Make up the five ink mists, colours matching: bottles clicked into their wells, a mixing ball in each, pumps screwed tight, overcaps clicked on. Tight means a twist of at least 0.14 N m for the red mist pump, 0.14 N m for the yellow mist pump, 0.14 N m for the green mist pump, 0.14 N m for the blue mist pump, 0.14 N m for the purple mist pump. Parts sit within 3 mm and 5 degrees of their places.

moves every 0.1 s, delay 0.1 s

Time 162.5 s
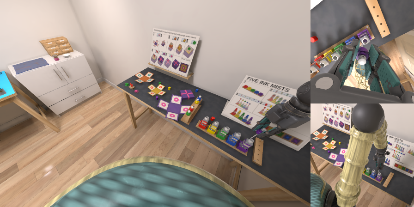C546 R624606311500600500511500401023e592450250

hold
hold
hold
hold
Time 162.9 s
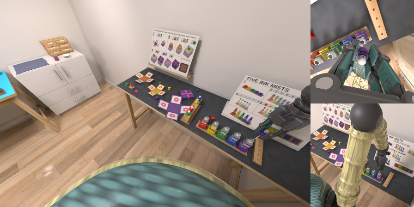C546 R625606310500600500517500401023e590449251

R500505500
R501511501
R501519502
R500526501
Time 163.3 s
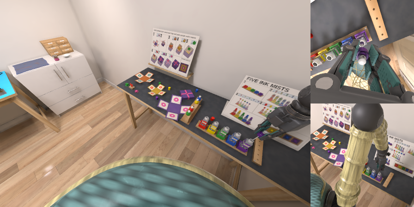C546 R625609310500600500517500401023e591450253

R500527500
R500523500
R499515500
R499509500
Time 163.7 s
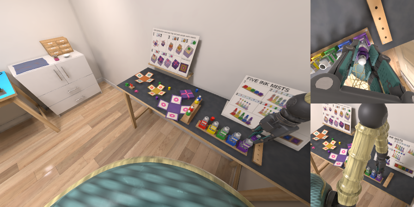C546 R625620310500600500517500401023e597454262

R499504500
hold
hold
hold
R500502500
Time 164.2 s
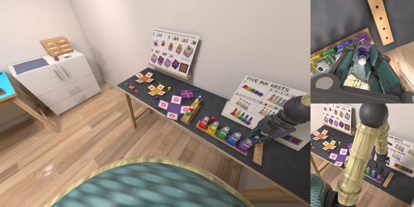C546 R625622310500600500517500401023e599456264

R500504500
R500506500
R499506500
R499507500
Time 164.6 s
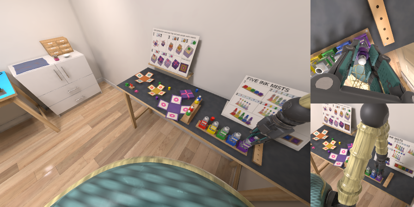C546 R626623310500600500517500401023e600456266

R499506500500503500500
R500504500500522500500e489501514
R500504500500542500500e479501521
R500504500500552500500e476501524
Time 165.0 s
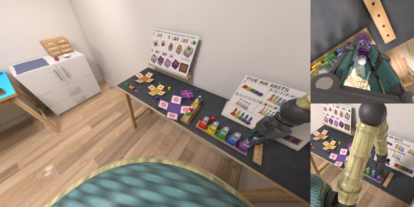C546 R625625310500600500495500400023e598457269

R500504500500554500500e476502524
R500504500500554500500e477503525
R500504500500554500500e475504525
R500504500500555500500e475506526
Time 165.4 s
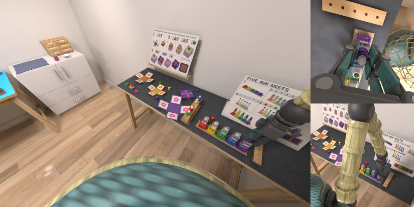C546 R625625310500600500426500433023e588457278

R500504500500555500500e473508527
R500504500500555500500e472509529
R500504500500554500500e471511530
R500504500500554500500e470514532
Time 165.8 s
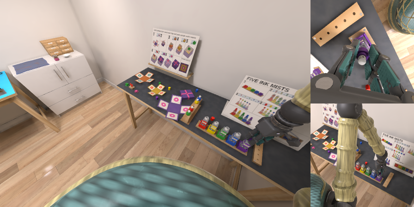C546 R625625310500600500400500507023e576460289

R500504500500555500500e468517533
R500504500500555501500e467520534
R500504500500554501500
R500504500500554500500
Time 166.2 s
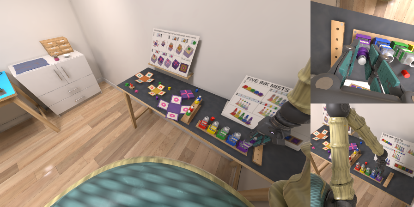C546 R625625310500600500435499576023e561466301

R500504500500554500500e468527533
R500504500500551500500e473526529
R500504500500548500500e488515515
R500504499500546500500e498506506
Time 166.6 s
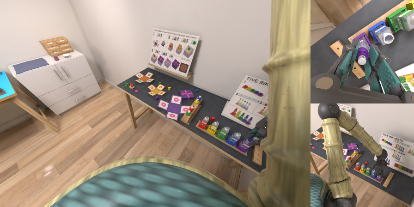C546 R625625310500600500506500600023e548476313

R501504499500545501500e502503503
R500504500500545501500e504501501
R500504500500546500500e501502503
R500504499500545500500e503501501
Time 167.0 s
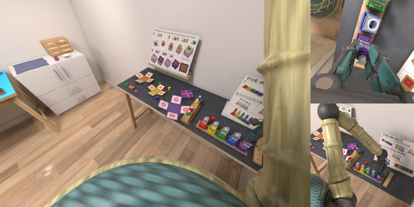C546 R625625310500600500567500575023e546477315

R500504499500539500500e508496496
R500504500500532500500e512492493
R500504500500520500500e511494495
Re507498498
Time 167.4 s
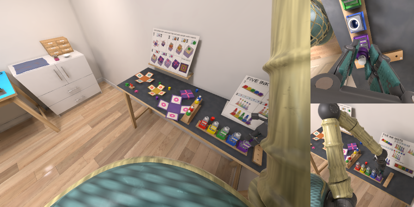C546 R625625310500600500595500531023e548476314

hold
hold
R500504499501500500511
hold
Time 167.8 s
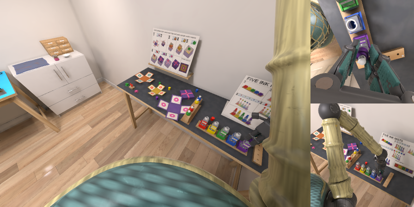C546 R626625310500600500596500528023e548475313

hold
hold
R499498500500492500500
R500498500500471500500
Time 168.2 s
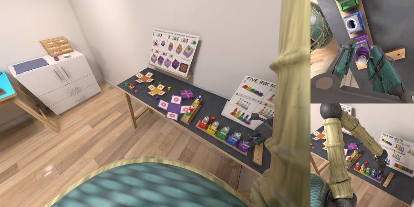C546 R625626310500600500596500529034e550475312

R501499500500452500500
R501499499500445500500e532478471
R500498500500444499500
R499498501500444499500
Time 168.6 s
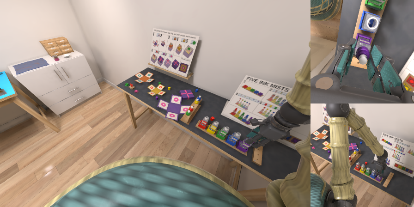C546 R625626310500600500555500584034e560467303

R499498500500445500500
R500499500500445500500
R500500500500445500500
R499500500500445500500
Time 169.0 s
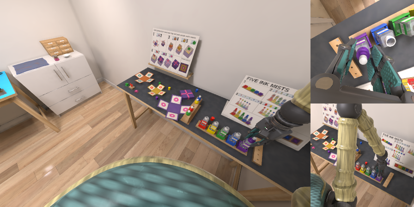C546 R625625310500600500475500597034e575460290

R500500500500445499500
R500500500500445499500
R500499500500445500500
R499499500500445500500
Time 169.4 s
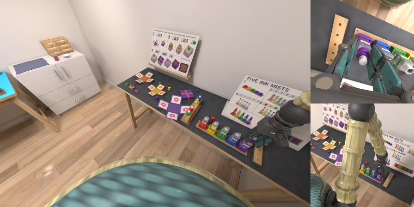C546 R625625310500600500412500547034e588457279

R500500500500445499500e522500482
R499500500500444499500
R499500500499445500500
R500500500500445500500
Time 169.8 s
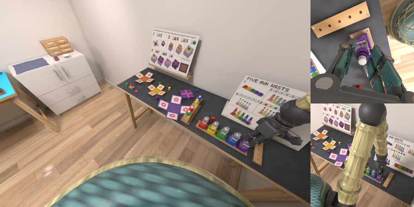C546 R625625310500600500406500466034e599457269

R500500500500445500500
R500500500500445499500
R499500500500449499500
R499500500500460500500
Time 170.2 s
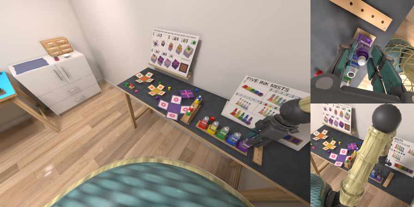C546 R625625310500600500460500408034e611459259

R500499500500474500500
R500500500500488500500
hold
hold
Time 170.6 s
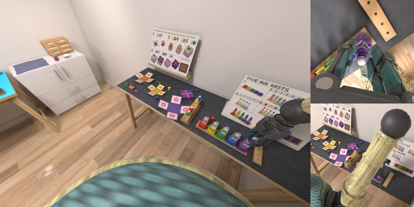C546 R625625310500600500493500400034e618462253

R500499500500501500466
hold
hold
hold
